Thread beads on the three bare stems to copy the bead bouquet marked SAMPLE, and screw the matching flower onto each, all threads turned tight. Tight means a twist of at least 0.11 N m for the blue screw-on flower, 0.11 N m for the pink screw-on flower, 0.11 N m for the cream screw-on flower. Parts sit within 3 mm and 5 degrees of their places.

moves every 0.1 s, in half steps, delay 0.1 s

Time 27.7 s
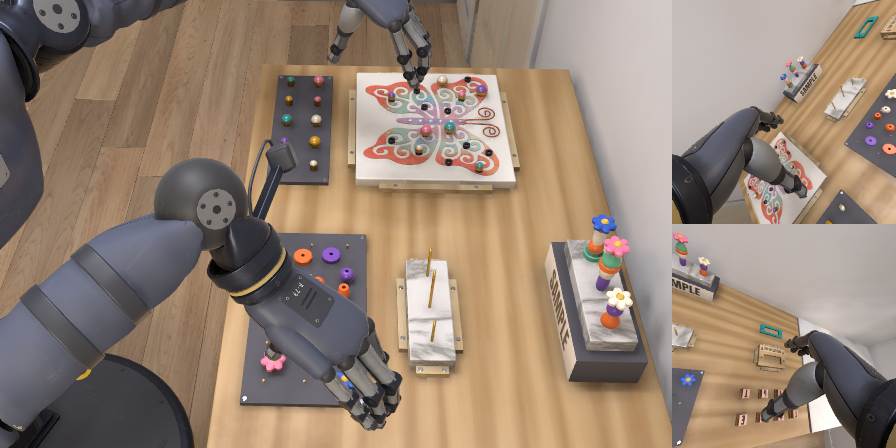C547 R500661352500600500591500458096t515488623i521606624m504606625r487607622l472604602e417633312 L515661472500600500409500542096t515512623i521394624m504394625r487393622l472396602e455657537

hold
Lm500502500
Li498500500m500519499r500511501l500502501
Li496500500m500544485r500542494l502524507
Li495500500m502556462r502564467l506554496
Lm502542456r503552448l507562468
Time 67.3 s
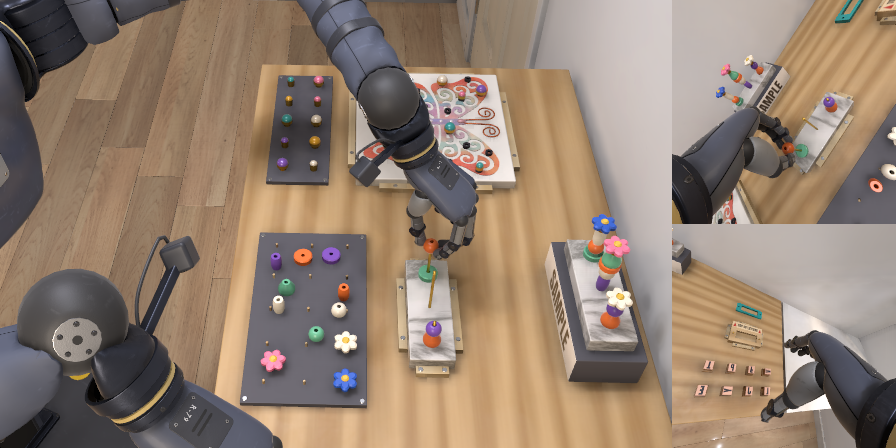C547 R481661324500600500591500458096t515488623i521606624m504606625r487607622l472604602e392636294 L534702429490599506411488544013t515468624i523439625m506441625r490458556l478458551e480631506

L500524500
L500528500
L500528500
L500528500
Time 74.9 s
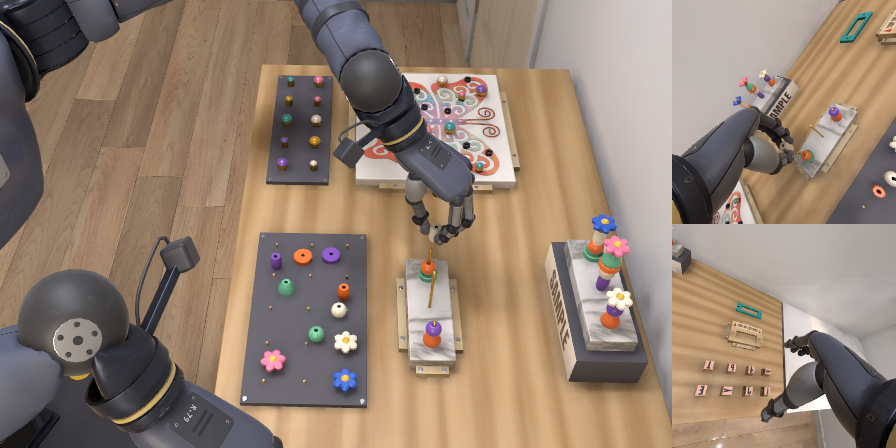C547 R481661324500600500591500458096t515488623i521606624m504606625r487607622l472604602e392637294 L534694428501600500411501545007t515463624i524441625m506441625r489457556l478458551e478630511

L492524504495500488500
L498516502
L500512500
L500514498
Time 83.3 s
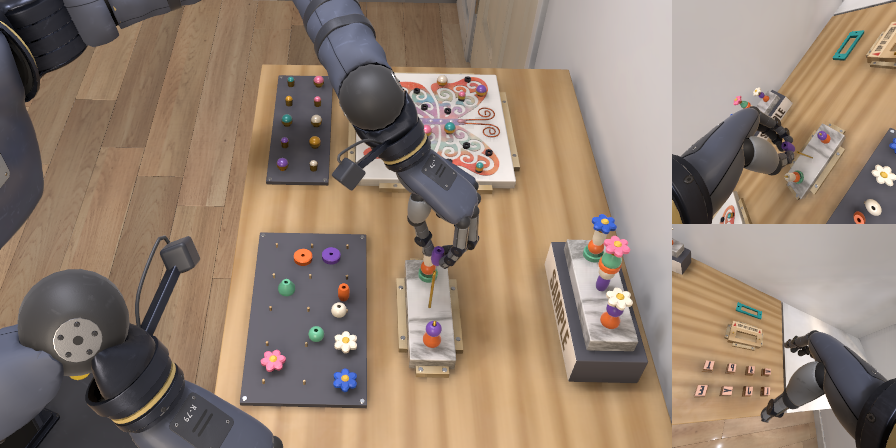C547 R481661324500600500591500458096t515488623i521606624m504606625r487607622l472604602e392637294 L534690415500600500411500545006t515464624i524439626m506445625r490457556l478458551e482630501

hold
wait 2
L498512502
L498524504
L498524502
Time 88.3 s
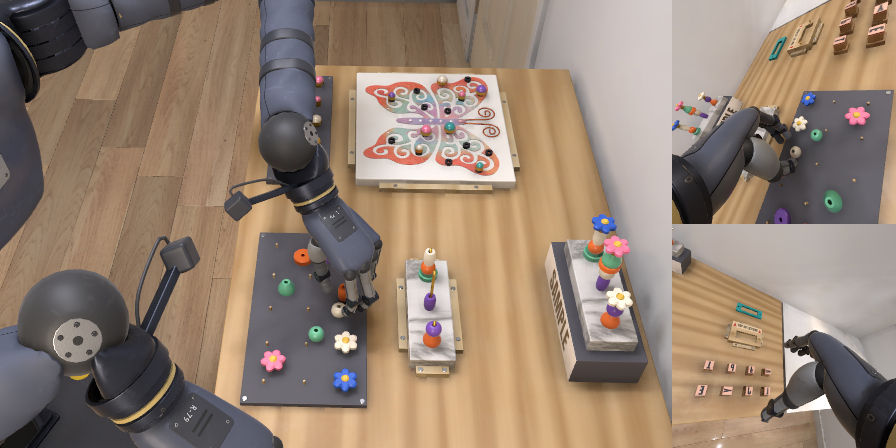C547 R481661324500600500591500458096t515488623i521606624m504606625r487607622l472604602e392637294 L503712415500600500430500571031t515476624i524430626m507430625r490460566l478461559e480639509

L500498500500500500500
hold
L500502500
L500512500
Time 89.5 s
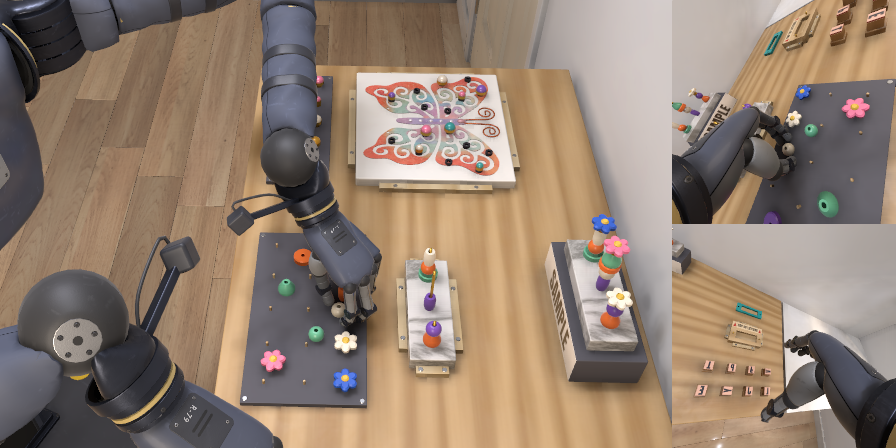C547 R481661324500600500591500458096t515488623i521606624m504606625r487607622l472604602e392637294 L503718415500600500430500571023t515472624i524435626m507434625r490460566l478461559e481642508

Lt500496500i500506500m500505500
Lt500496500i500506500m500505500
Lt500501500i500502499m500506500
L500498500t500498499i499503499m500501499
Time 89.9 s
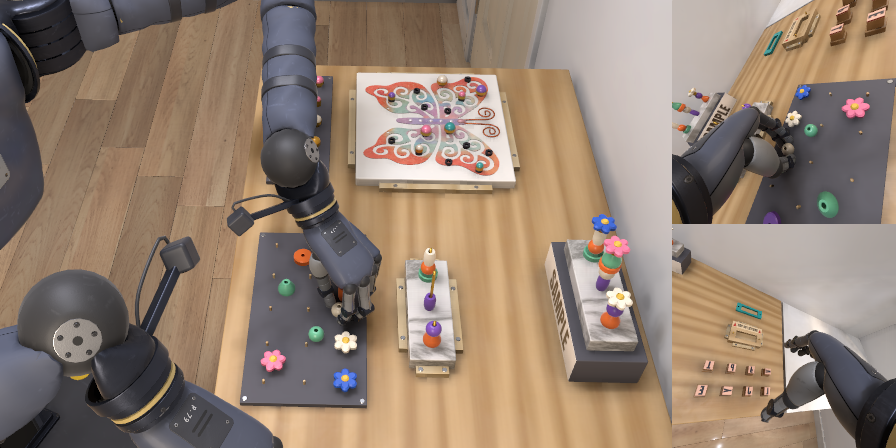C547 R481661324500600500591500458096t515488623i521606624m504606625r487607622l472604602e392637294 L503718414500600500430500571015t515470625i524440626m507439626r490460566l478461559e481642508

L500494500t501493498i499504498m500502498r500500499
L500484500t501489497i499504499r500500497l501500497e500484498
L500468500500496500500m499502499
L504454500500494500500i499504499m499503499r500500497
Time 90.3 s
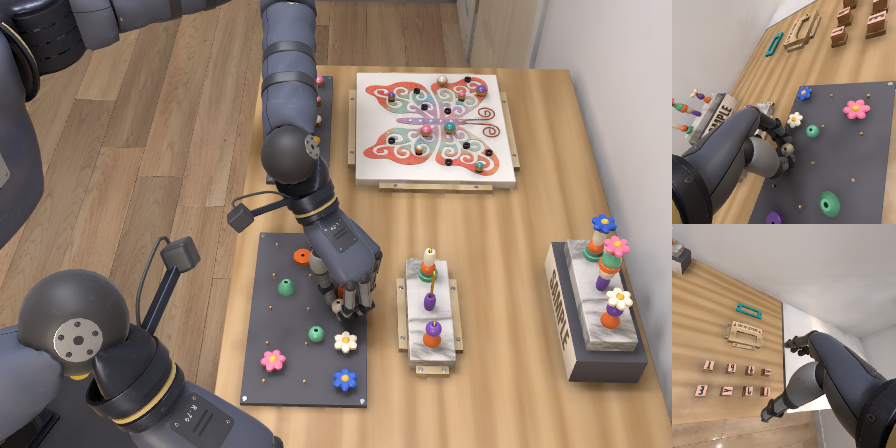C547 R481661324500600500591500458096t515488623i521606624m504606625r487607622l472604602e392637294 L503716415500600500430500571014t515469624i524441625m507440625r490460564l479461558e480641508

L516440501500488500500t501492498i499505498r500500497l501500498
L532432502500484500500i499506498l500500498
L552430502500480500500t501492498m500504499r500500497l500500498
L568436501500478500500r500500497l500500498
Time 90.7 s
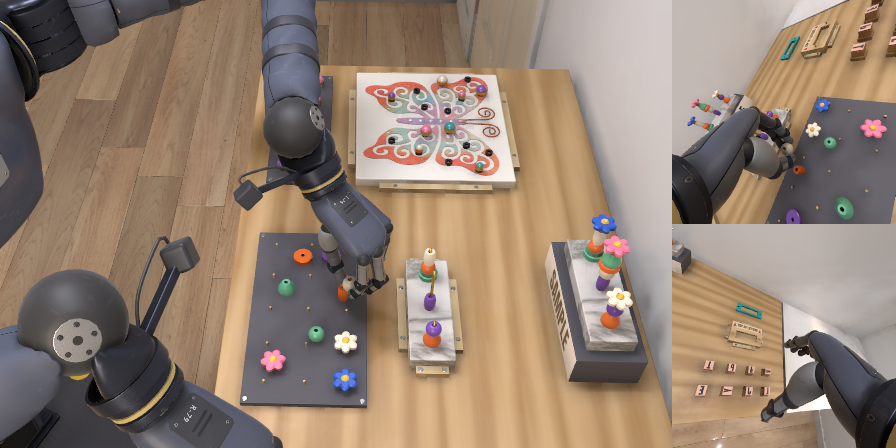C547 R481661324500600500591500458096t515488623i521606624m504606625r487607622l472604602e392636294 L508703415500600500423500564013t515469624i524441625m506440625r490460561l479461555e480636509

L582446500500478500500t501491498l500499498e507470476
L586458500502478500500r500499497l500499498
L576470502500480500500l500499498
L562482501500486500500t501490497m500504498
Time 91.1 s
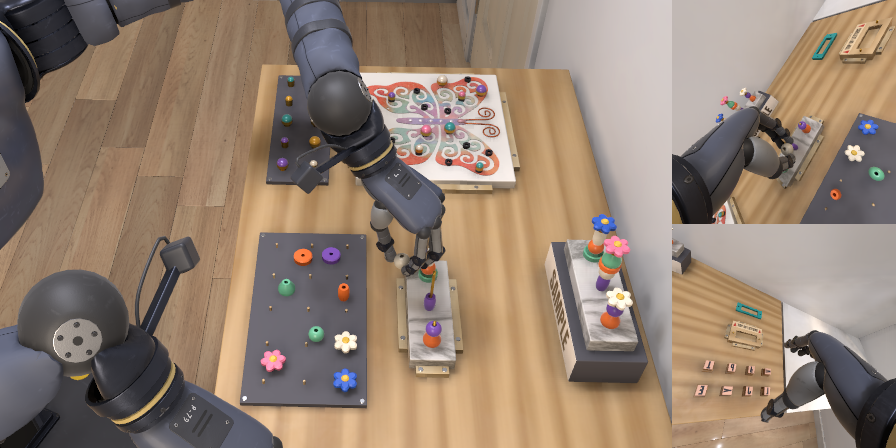C547 R481661324500600500591500458096t515488623i521606624m504606625r487607622l472604602e392637294 L525692415500600500414500551013t515469624i524441625m506440625r490460558l479460552e481630505

L544492502500490498500r500499499l500499499
L528496501500494498500t501489497
L514498499i499506498r499499499
L506500500500498500500r499499499
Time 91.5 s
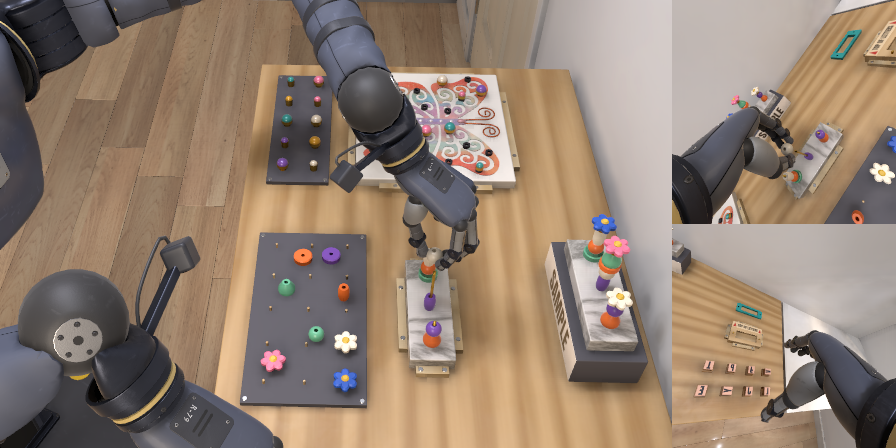C547 R481661324500600500591500458096t515488623i521606624m504606625r487607622l472604602e392637294 L533691415500600500411500545013t515469624i524441625m506440625r490459557l478459551e482630501

hold
hold
hold
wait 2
L502512500505500512500
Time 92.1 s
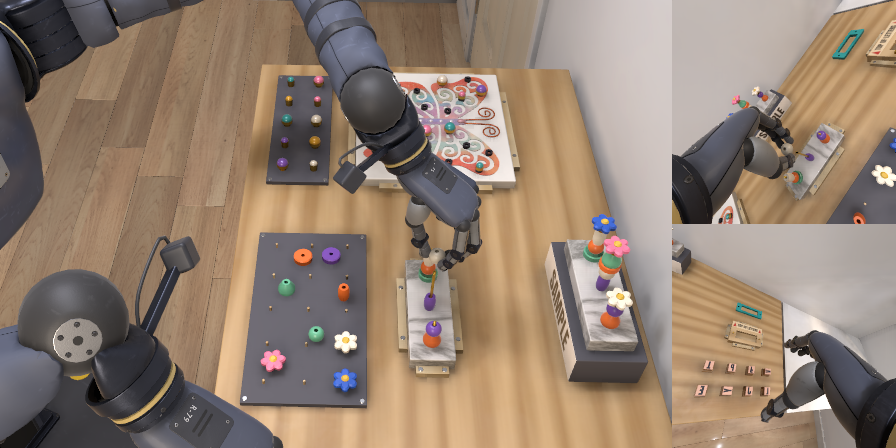C547 R481661324500600500591500458096t515488623i521606624m504606625r487607622l472604602e392637294 L534691415500600500411500545013t515468624i524441625m506440625r490458556l478458551e483630501

L502522498509500522500
L502522496507500516500
L500518498
L500512502
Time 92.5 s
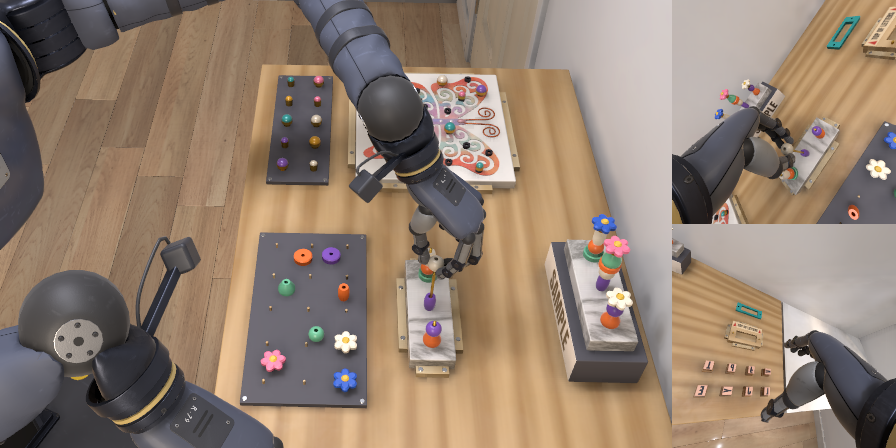C547 R481662324500600500591500458096t515488623i521606624m504606625r487607622l472604602e392637294 L534695414490599504411489544013t515468624i524441625m506440625r490458556l478458551e484631497

L500510502
L500512500
L500518498
L500524498
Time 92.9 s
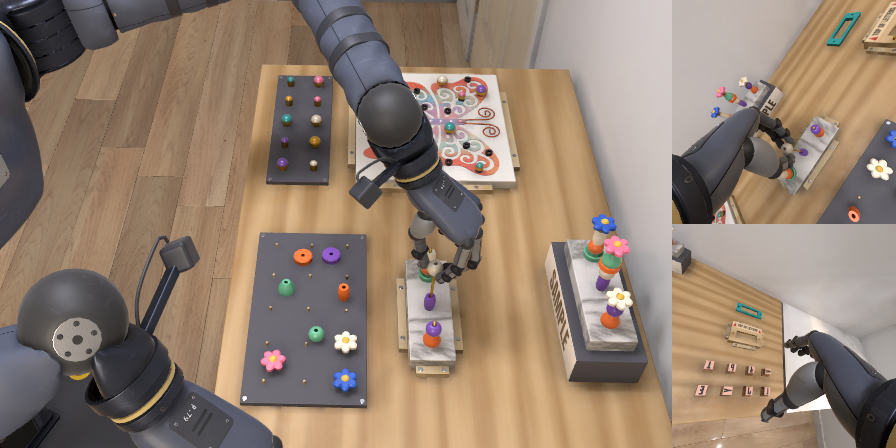C547 R481661324500600500591500458096t515488623i521606624m504606625r487607622l472604602e392637294 L534697415490599504411489544013t515468624i524441625m506440625r490458556l478458551e484632497

L500528500e502504496
L500530502
L500530500
L498532500
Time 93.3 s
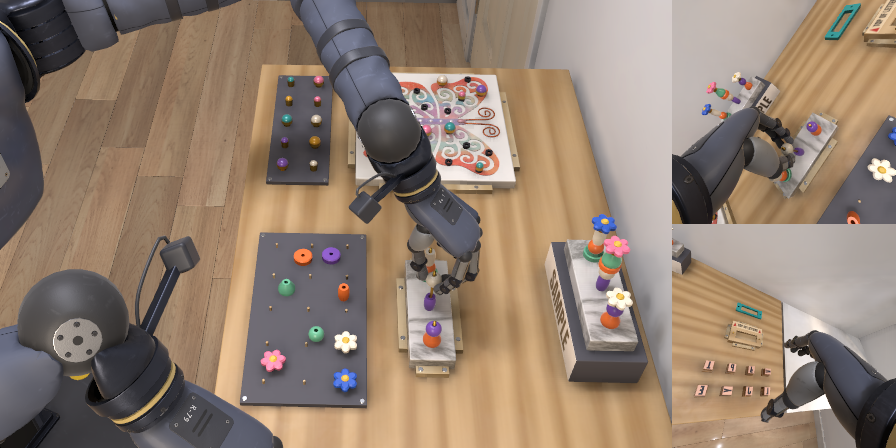C547 R481661324500600500591500458096t515488623i521606624m504606625r487607622l472604602e392637294 L534704415490599504411489544013t515468624i524441625m506440625r490458556l478458551e485634496

L500530500t501492498i499505499m500503499r500499500
L500520500t500497500i500502500m500501500
L500510500t500501500i500499500m500499500r500501500
Lt500502500i500498500m500498500r500501500
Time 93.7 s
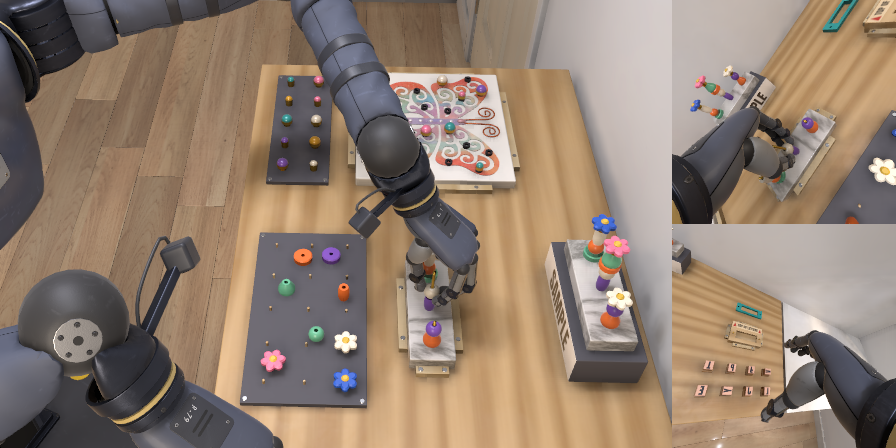C547 R481661324500600500591500458096t515488623i521606624m504606625r487607622l472604602e392637294 L534709415490599504411489544014t515469624i525441626m506440625r490457556l478458551e485636495

Lt500503500i500496500m500497500
Lt500504500i500495500m500496500
Li500493500m500495500r500501504l500500503
Li499495500m500496500l500501503
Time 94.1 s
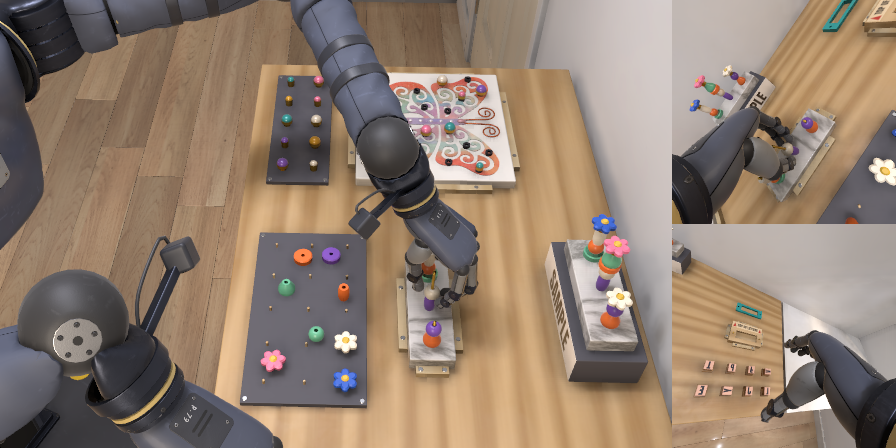C547 R481661324500600500591500458096t515488623i521606624m504606625r487607622l472604602e392637294 L534709415490599504411489544022t515473624i525437626m506436625r490458556l478459551e485637495

Lm500497500r500501507l501502506
L500498500
L498486500498500498500r500500504l500500503
L498472502498500494500r500500502l500500502
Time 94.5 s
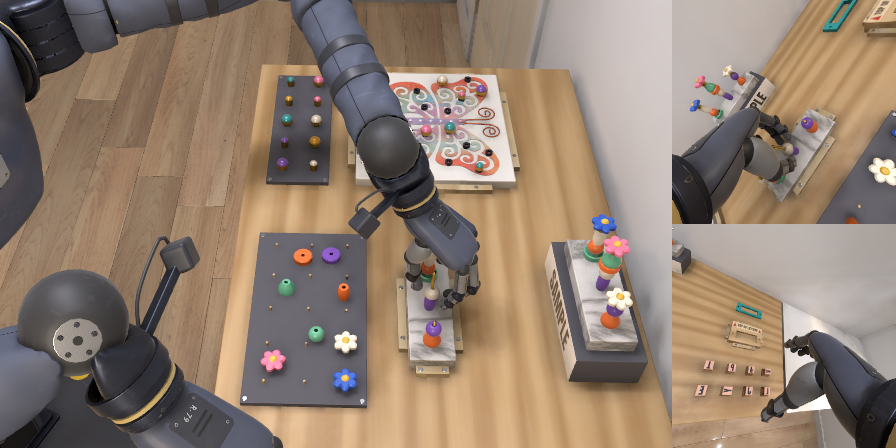C547 R481661324500600500591500458096t515488623i521606624m504606625r487607622l472604602e392637294 L534709414490599504411489544027t514474624i524433626m506432625r490460563l479461557e485637495

L498448502496500490500r500500502l500500502
L498434500496500490500e489472521
L498438500498500490500e491472514
L498454500498500492500e493482512
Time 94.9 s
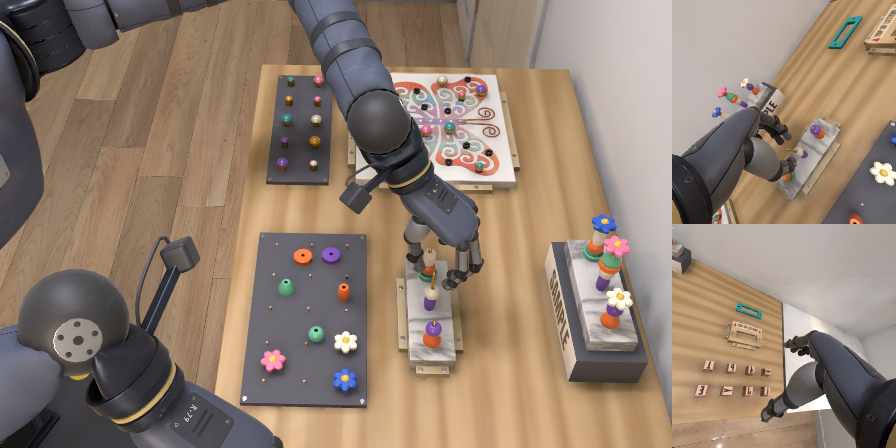C547 R481661324500600500591500458096t515488623i521606624m504606625r487607622l472604602e392637294 L534697415497600501411497545027t514474624i524433626m506432625r490460566l478460559e484633499

L498476500498500494500e496492506
hold
hold
hold
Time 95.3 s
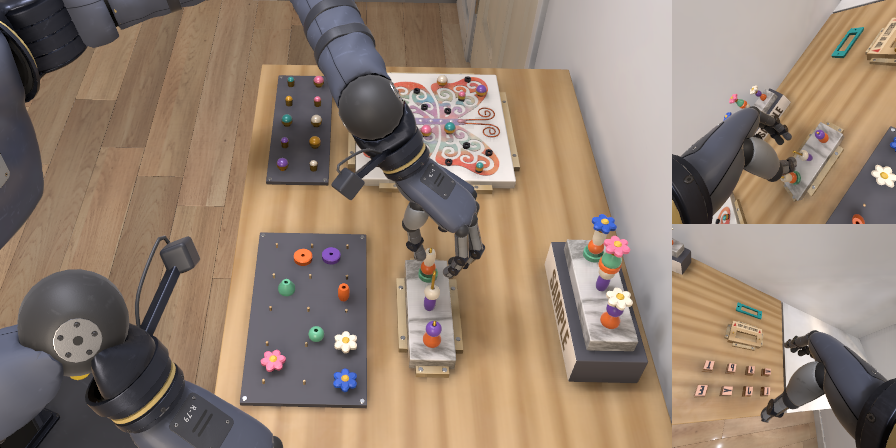C547 R481661324500600500591500458096t515488623i521606624m504606625r487607622l472604602e392637294 L534693415500600500411500545027t514474624i524433626m506432625r490460566l478460559e483630500

L500500500t501501500i500498500
Lt500509502i499488502m500507496
Lt500522502i497475502m499521477
Lt500532499i495470499m500523461
Lt501529497i495474496m500513460
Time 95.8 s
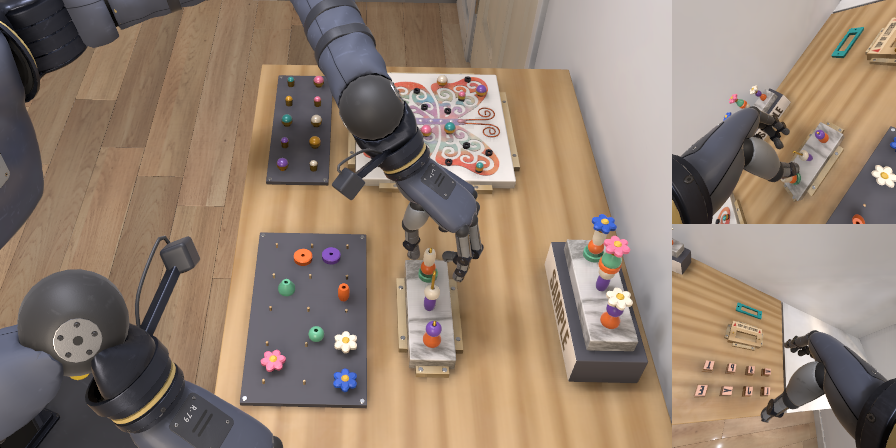C547 R481661324500600500591500458096t515488623i521606624m504606625r487607622l472604602e392637294 L534693415500600500411500545042t514488627i522414628m505448611r490460566l478460559e483631500

Li494485496m501504472
Lt500508498m501500488
Lm500501495
hold
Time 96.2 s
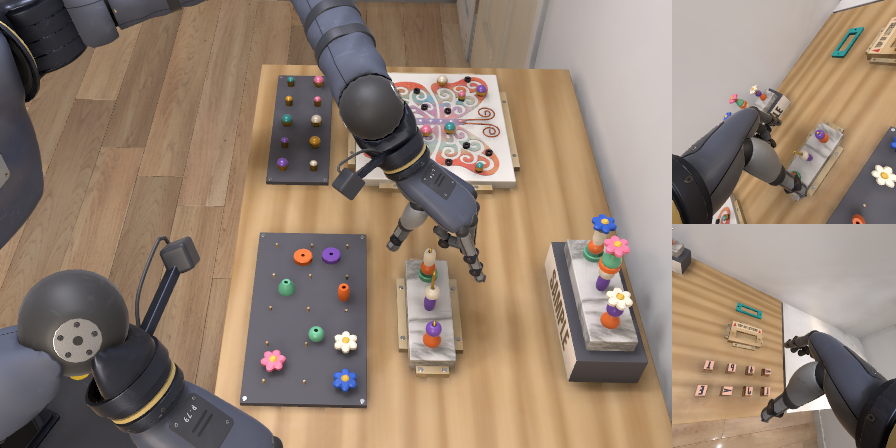C547 R481661324500600500591500458096t515488623i521606624m504606625r487607622l472604602e392637294 L534693415500600500411500545071t515512623i515395624m506456576r490460566l478460559e483631500

L494500504500502500500t500488501i500508501
L482500511500504500500t500484500i500512501
L469500518500506500500t500485498i500512501
L455500524500510500500t500489492i500508499
L443502531500512500500t501488485i500509490
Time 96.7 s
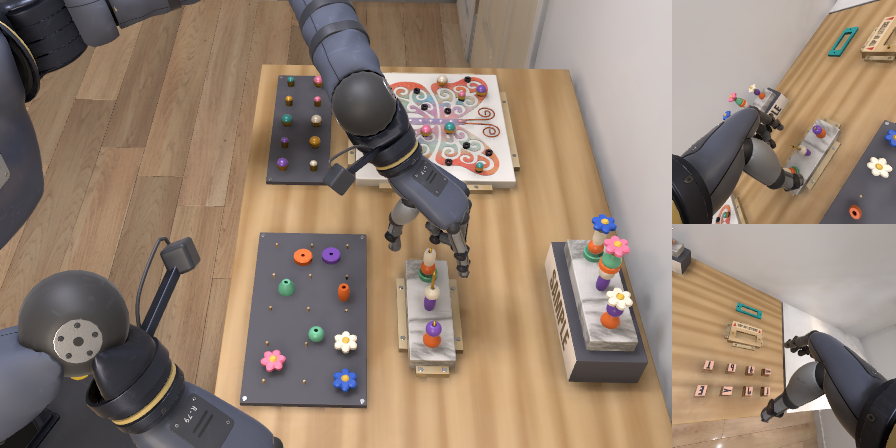C547 R481661324500600500591500458096t515488623i521606624m504606625r487607622l472604602e392637294 L530693417500600500412500547050t515497623i515407626m506456575r490460566l478460559e481631504

L436504537498514500500t500490485i500512484
L434508539498516500500t501489490i501511484e467506556
L432512537500516500500i501509490
L432518537500516500500t501493498i500499503m500500499
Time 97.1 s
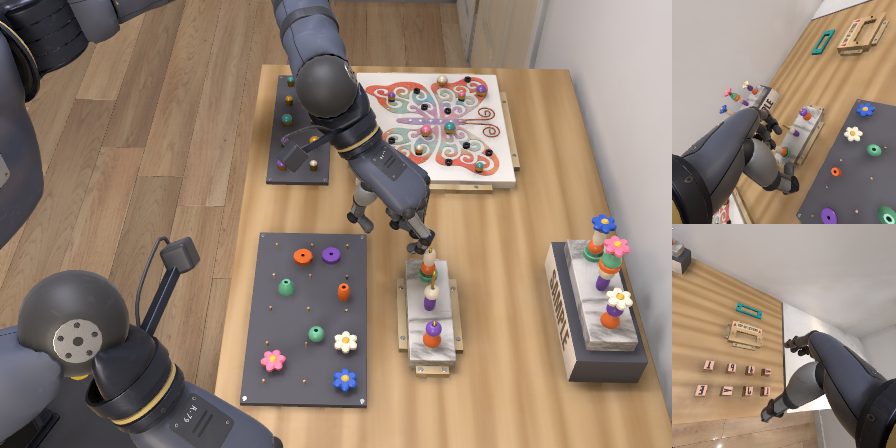C547 R481661324500600500591500458096t515488623i521606624m504606625r487607622l472604602e392637294 L517694424501600499417501556030t516484608i516421611m506456575r490460566l478460559e475633516

L434524537500516500500t500499499i500500499
L438530535500516500500i501502498
L440536535500514502500t500499500i501507495m500500499r500500499l501500499
L443544531500514502500t500496499i501508497m501500497r500500497l501500497
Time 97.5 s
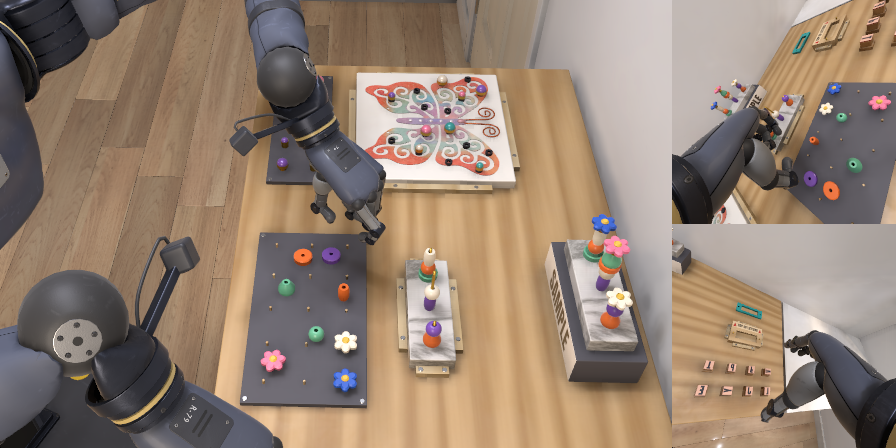C547 R481661324500600500591500458096t515488623i521606624m504606625r487607622l472604602e392637294 L504699432502600499424502565024t517479606i516424609m506456574r490460566l478460559e468637527

L449552526500516500500t500501500i500501500m501500500r500500501l500501500
L459556522500516500500t500502500m500500501
L473550517500512500500r500500502l500500502
L484538511500508500500
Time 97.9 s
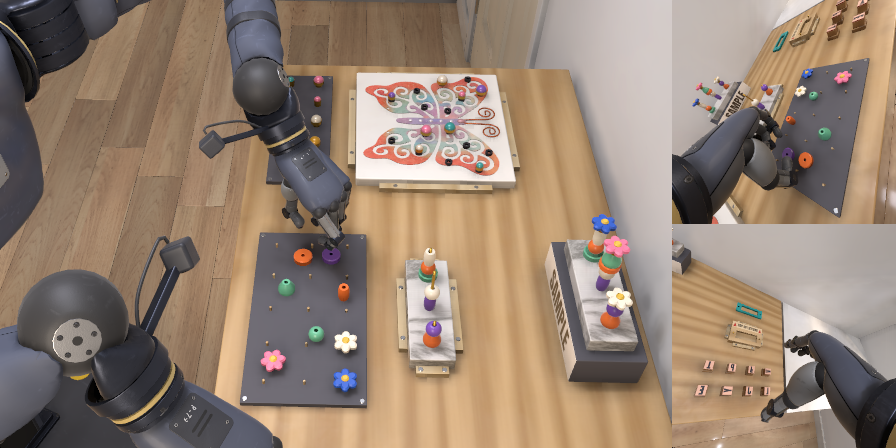C547 R481661324500600500591500458096t515488623i521606624m504606625r487607622l472604602e392637294 L493709438501600498432502573021t517478606i517428607m507456573r490460566l478461559e461642534

L490528504
L496516502498502500500
L498508500
L500502500500502500500
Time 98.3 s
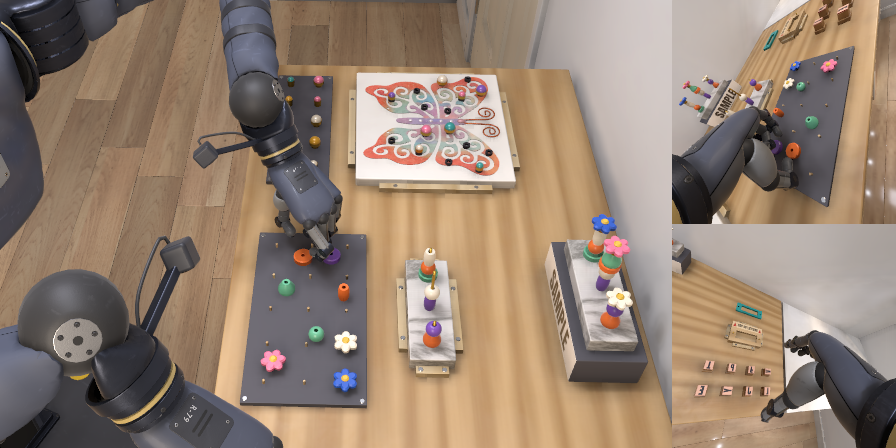C547 R481661324500600500591500458096t515488623i521606624m504606625r487607622l472604602e392637294 L490716439501600498435502576023t517479606i517427607m506456574r490460566l479461559e460644535

hold
hold
hold
L500512500
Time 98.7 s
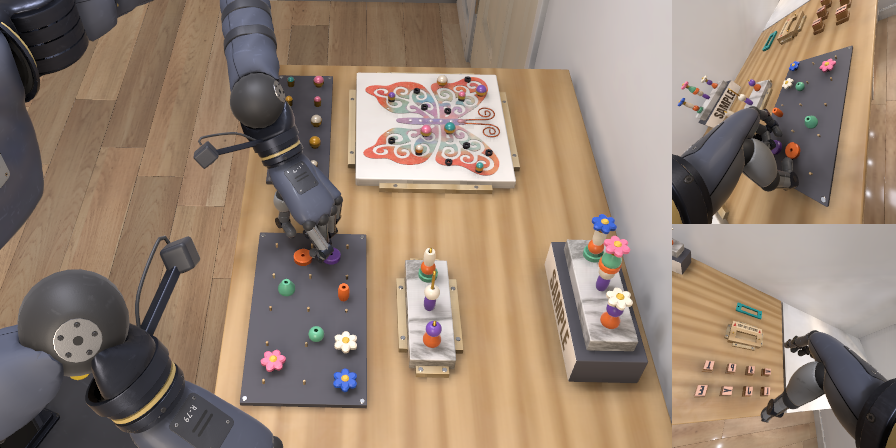C547 R481661324500600500591500458096t515488623i521606624m504606625r487607622l472604602e392637294 L490716439501600498435502576023t517479606i517427607m506456574r490460566l479461559e460644535

L500524500
L500528500e510502494
L500524500e508500494
L500518500e506500498
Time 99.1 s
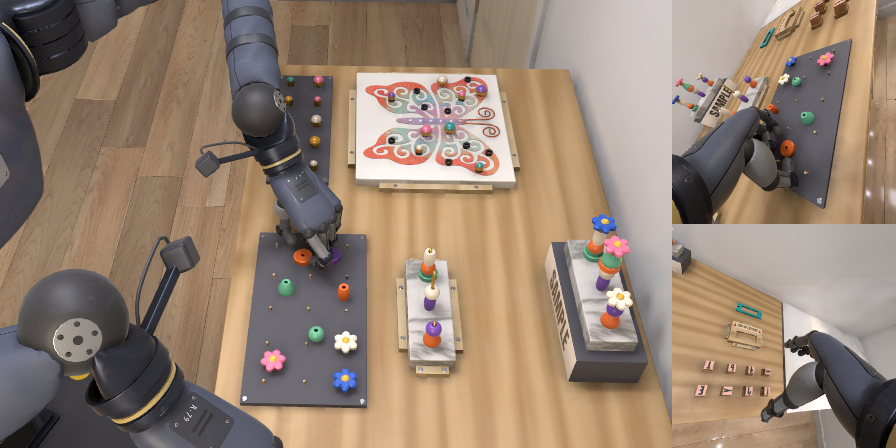C547 R481661324500600500591500458096t515488623i521606624m504606625r487607622l472604602e392637294 L490721439501600498435502576023t517479606i517427607m506456574r490460566l479461559e461645534

L500512502t500496500i500504500
L502506500t500495500
L500506500i500505500
Li501505500
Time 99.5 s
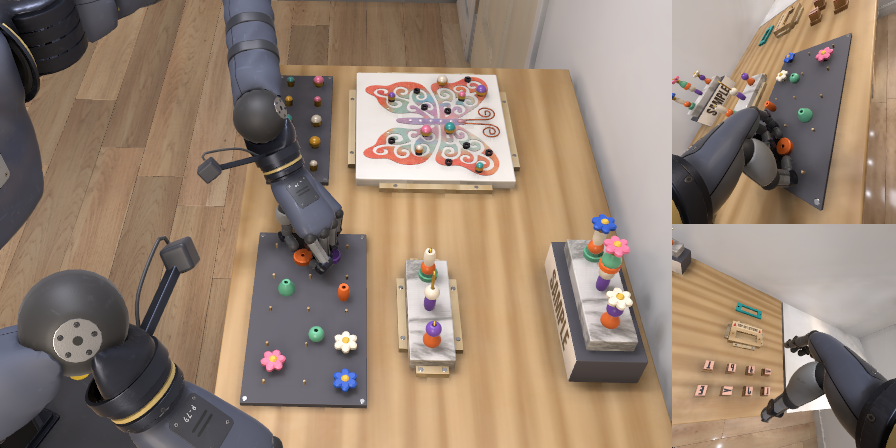C547 R481661324500600500591500458096t515488623i521606624m504606625r487607622l472604602e392637294 L491723439501600498435502576018t517476606i517431607m506456574r490460566l479461559e462645533

Lt501498500
Li501505500
Lt501497500i500505500
Lt500501500i500501500
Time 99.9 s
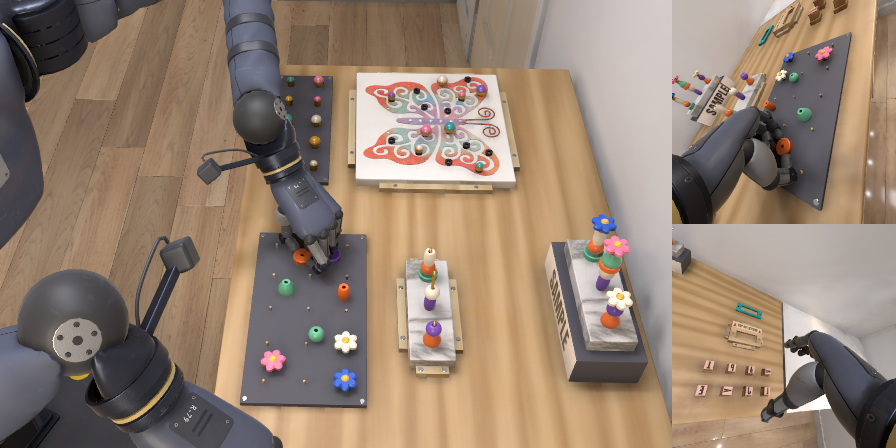C547 R481661324500600500591500458096t515488623i521606624m504606625r487607622l472604602e392637294 L491723439501600498435502576013t517474606i518435608m506456574r490460566l479461559e462645533

Lt500498499i500502498m500500497r500500497l500500498
L500500500l501500497
L500492500t500496499i501504499m500500497r500500497
L500482500m500500497r500500497l501499498
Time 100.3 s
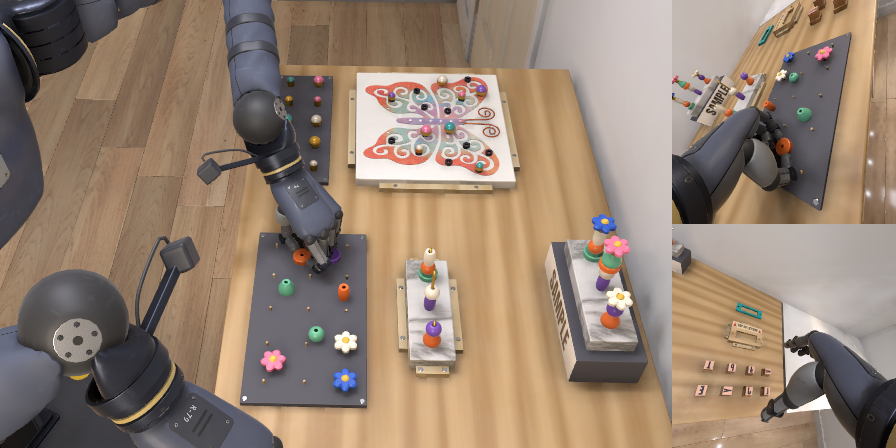C547 R481661324500600500591500458096t515488623i521606624m504606625r487607622l472604602e392637294 L491723440501600498435502576012t517473606i518435607m506456571r490460564l479461557e462645533

L502466500500496498500m500500497r500500497l500500498
L508450496500492498500m500500497l500500498
L523434487500488500500i500505498m500500497r500500497l500500498
L541426478500484500500
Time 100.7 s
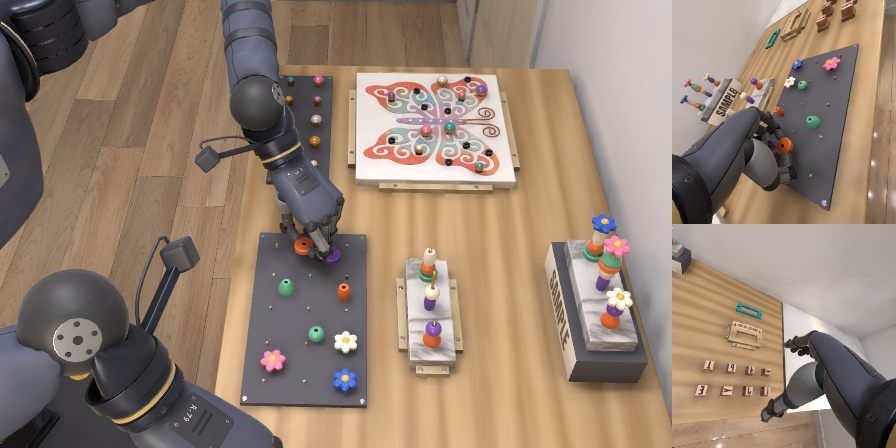C547 R481661324500600500591500458096t515488623i521606624m504606625r487607622l472604602e392637294 L492715439502600498432503574012t517472606i518435608m506456568r490460561l479460555e461644534

L561428467500480500500m500500497r500499498l500499498e536466464
L576436456500480500500
L588446452500480500500
L592456450500478500500r500499499l500499499
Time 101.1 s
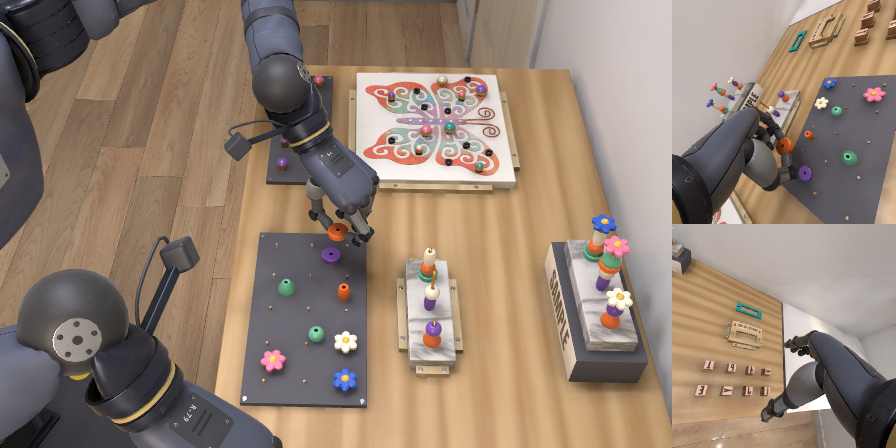C547 R481661324500600500591500458096t515488623i521606624m504606625r487607622l472604602e392637294 L506700431502600498423503564011t518472606i517435608m506456565r490459559l478459553e467638527

L594464449500478500500
L592472450500480500500e546474422
L580480456500482498500
L564486465500486498500
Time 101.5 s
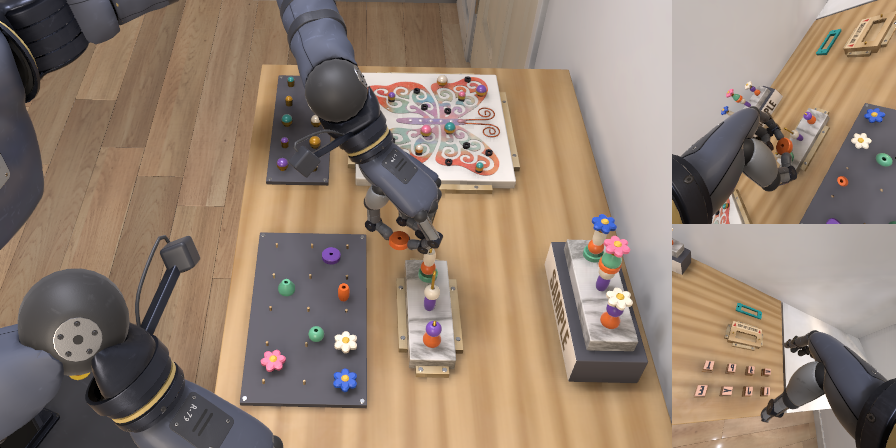C547 R481661324500600500591500458096t515488623i521606624m504606625r487607622l472604602e392637294 L525693420502600499414502551011t518472606i517435608m506456564r490459558l478459552e478632512

L543496476500490498500
L527498485500494498500
L516500493500496498500
L508500498
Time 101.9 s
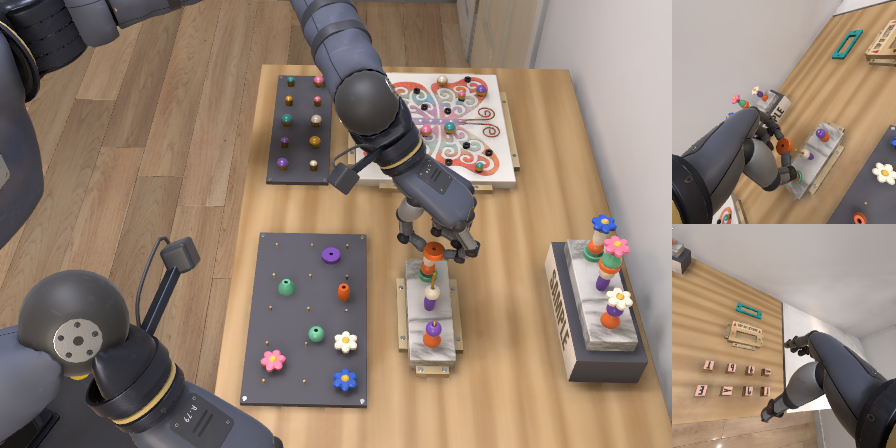C547 R481661324500600500591500458096t515488623i521606624m504606625r487607622l472604602e392637294 L533692415502600499411503545011t518472606i517435608m506456564r490459558l478459552e482631502

L502500500
hold
hold
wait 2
L500524500
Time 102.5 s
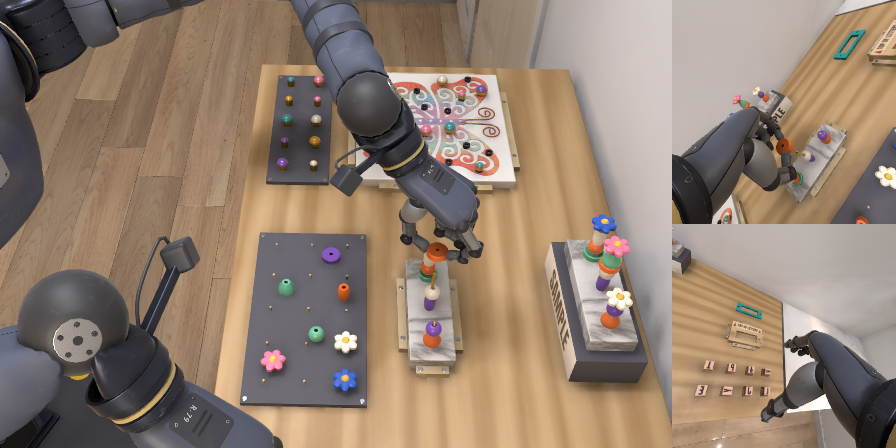C547 R481661324500600500591500458096t515488623i521606624m504606625r487607622l472604602e392637294 L534692415503600499411503545011t518472606i517435608m506456564r490459558l478459552e482631502

L500544502
L500540502
L500522500e502502496
L500514500
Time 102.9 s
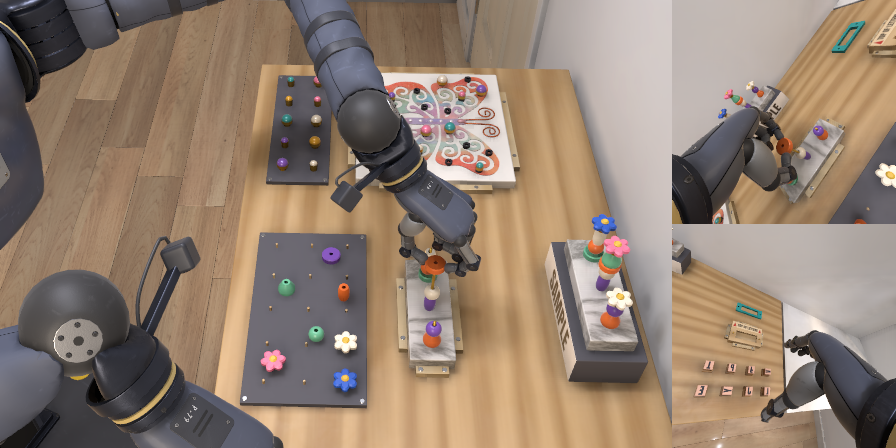C547 R481662324500600500591500458096t515488623i521606624m504606625r487607622l472604602e392637294 L534699415503600499411503545011t518472606i517435608m506456564r490459558l478459552e483634501

L498510500
L498512500
L500516500t498499499m500499500r499499499
L500520500
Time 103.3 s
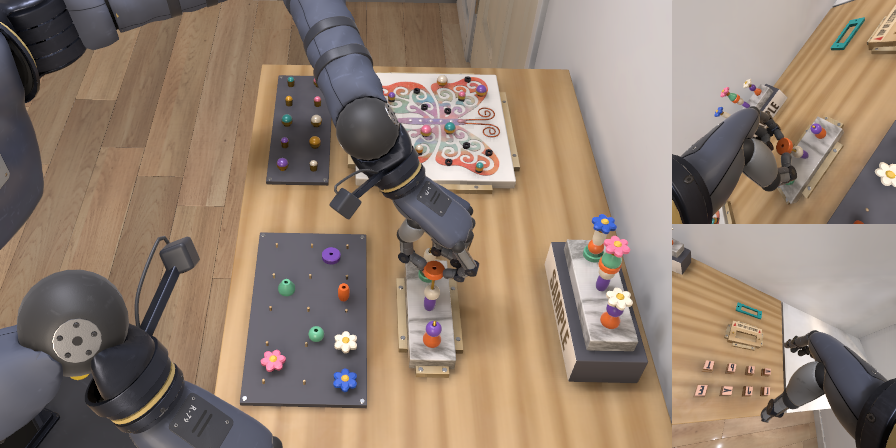C547 R481661324500600500591500458096t515488623i521606624m504606625r487607622l472604602e392637294 L534702415503600499411503545011t518472606i517435608m506456564r490459558l478459552e483634501

L500524500
L500526500
L500526500t500499499i501504498
L500518500t500499500i500501500
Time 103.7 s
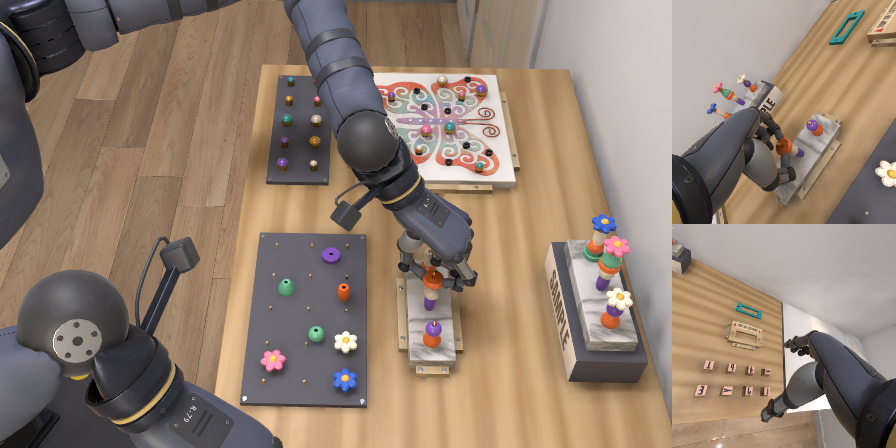C547 R481661324500600500591500458096t515488623i521606624m504606625r487607622l472604602e392637294 L534707415503600499411503545012t516472606i517435608m506455564r489458557l478458552e484637500

L500510500t500501500i500499500
Lt500502500i500498500
Lt500504501i500497500
Lt499505501i499496499
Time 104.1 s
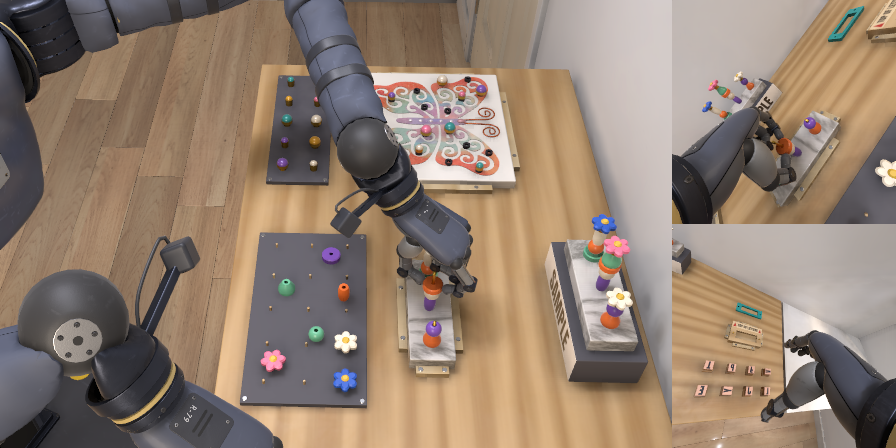C547 R481661324500600500591500458096t515488623i521606624m504606625r487607622l472604602e392637294 L534709415503600499411503545015t516474606i517433608m506455564r489458557l478458552e484638500

Lt499503500i499496500m500500501r500500501l500500501
Lt500501499m500501505r500500503l500500503
Lt501500499i500499500m500500506r500501503l501502505
L500496500m500500506l500501503
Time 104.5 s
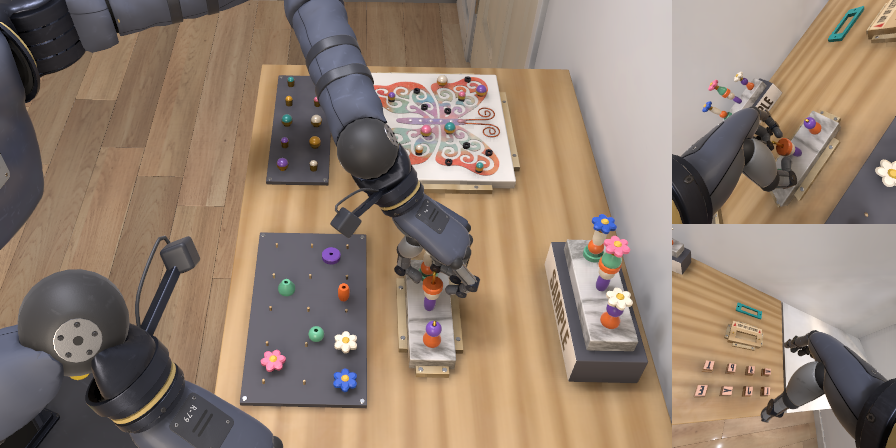C547 R481661324500600500591500458096t515488623i521606624m504606625r487607622l472604602e392637294 L534709415503600499411503545020t516477606i517429608m506456567r490458559l478459554e484638500

L498482500m500501505r501502504
L498466502m500501504l500500502
L490450502500498500500r500502503
L474446503r500500503l501501503e491470514
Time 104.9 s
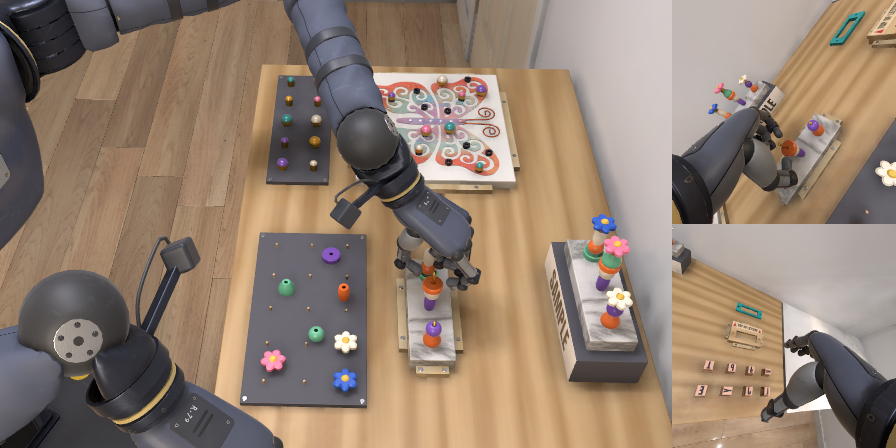C547 R481661324500600500591500458096t515488623i521606624m504606625r487607622l472604602e392637294 L534704416503600499411503545019t516477606i517429608m506457574r490460563l478460557e483637501

L444466511500494500500
L417496518500490500500
L403514519500488502500
L401520519500488502500e491508518
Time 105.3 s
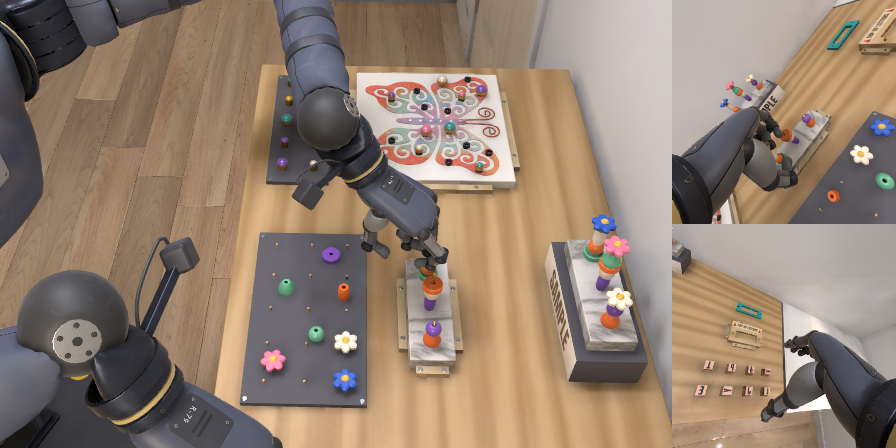C547 R481661324500600500591500458096t515488623i521606624m504606625r487607622l472604602e392636294 L521699418503600498408504540020t516477606i517429608m506457574r490460566l479461559e481633506

L403528519500488500500e494506510
L403532519500488500500
L407538518502488502500
L413542518502488502500
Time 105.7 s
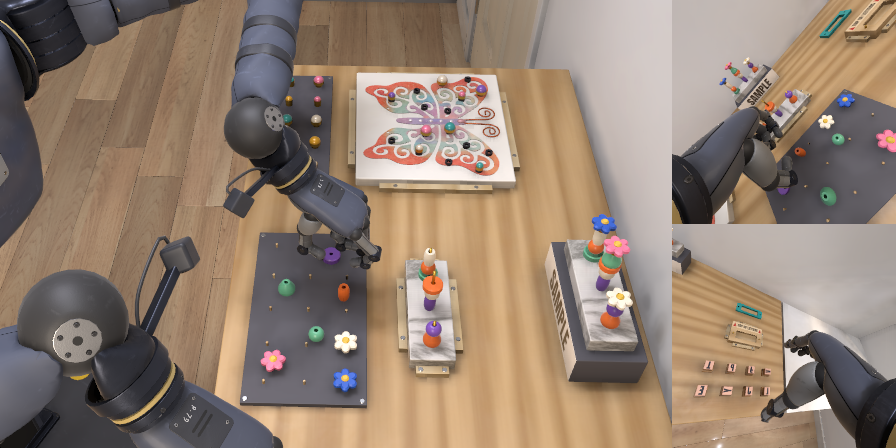C547 R481661324500600500591500458096t515488623i521606624m504606625r487607622l472604602e392636294 L500705422504600498405504531020t516477606i517429608m506457574r490460566l479461559e480635509

L429544513500490502500
L446540509500492500500e511518481
L468532506e509512484
L482522503500498500500
